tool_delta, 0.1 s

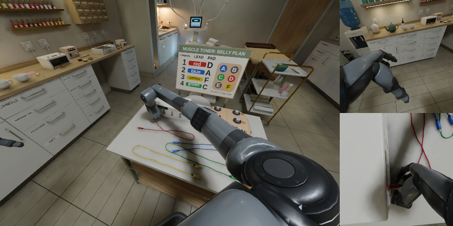R -109 557 620, -25 69 68, 46 70 -55, 8, tips 16 29 108, 26 64 109, 6 43 74, -13 40 67. L -565 328 223, 6 88 48, 97 6 -22, 71, tips 17 13 122, 29 -105 124, 6 -44 75, -13 -40 67. Base. Head -27 42. Camera 594, 0 67 74, 100 0 0

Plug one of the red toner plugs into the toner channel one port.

R500501501500500500502t501499499i500501500m500501504r500501502 L500500500500500500501t500500500i500500500m500500500r500500500 B500500500 E501500
